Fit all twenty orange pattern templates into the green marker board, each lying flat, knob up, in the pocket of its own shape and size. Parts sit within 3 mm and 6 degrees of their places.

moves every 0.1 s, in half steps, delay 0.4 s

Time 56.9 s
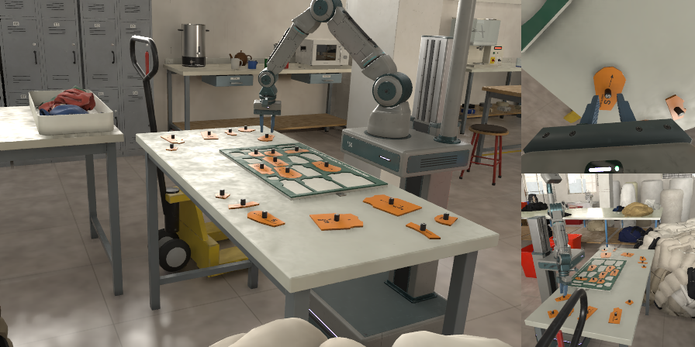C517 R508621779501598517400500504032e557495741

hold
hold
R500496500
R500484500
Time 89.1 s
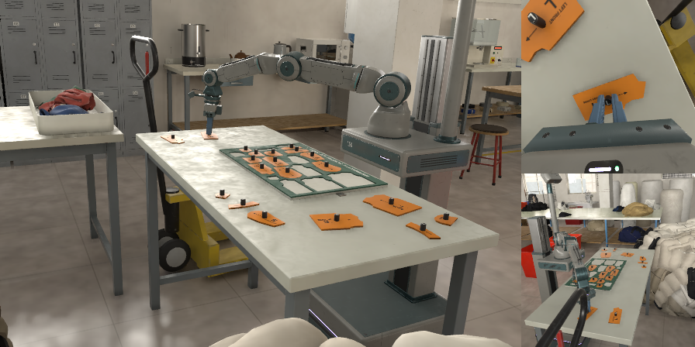C517 R448623781491600500504500600013e530547742

R564456418
R576466400501494498500
R585480391501494498500
R589490388499494497500
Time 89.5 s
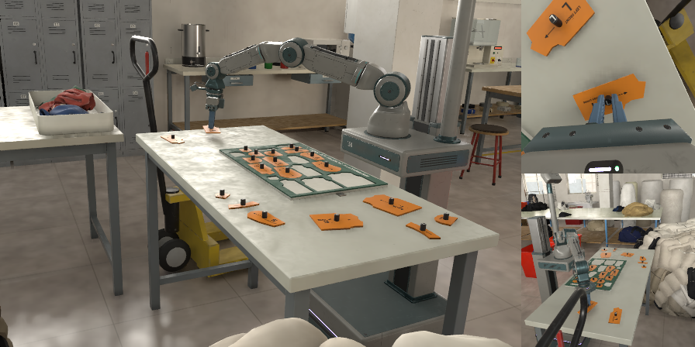C517 R451615776491600500504500600013e532535739

R589492388499494497500
R589492388499494497500
R587494385501494498500
R587496387500494500500
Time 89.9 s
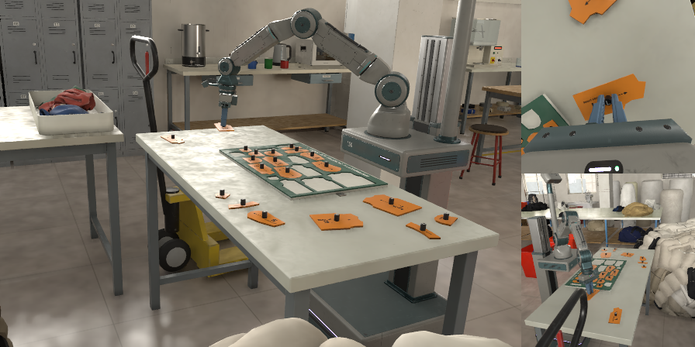C517 R467610756490600500499500600013e540508727

R587498387498494499500
R586500389499494497500
R587500387499494497500
R585502386500494500500
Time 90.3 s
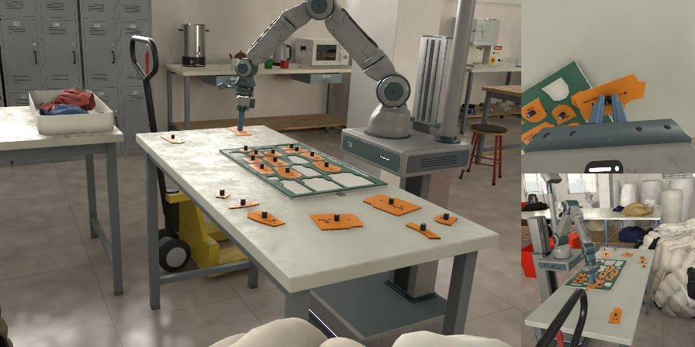C517 R484608733491600500495499600013e551492715

R586504389500494500500
R586506389500492500500
R584508388499492497500
R584508388498494499500
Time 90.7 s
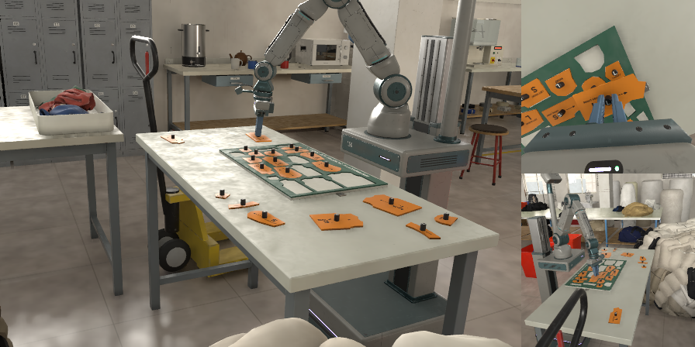C517 R502608710491600499491500600013e561482704

R584510390500494500500
R580510394500494500500
R575510402501494498500
R562516419
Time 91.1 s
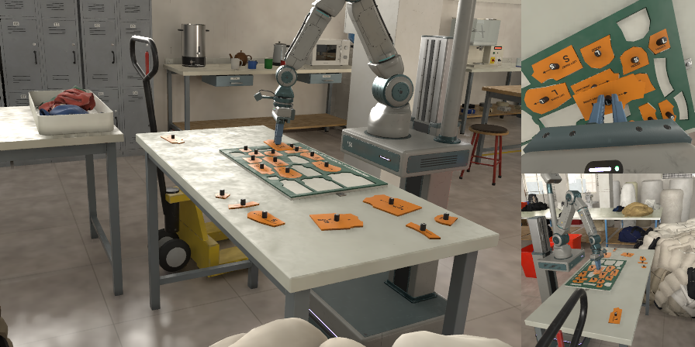C517 R519609687491600499486500599013e571477693

R547522439498496499500
R527528462
R514532482
R506528494
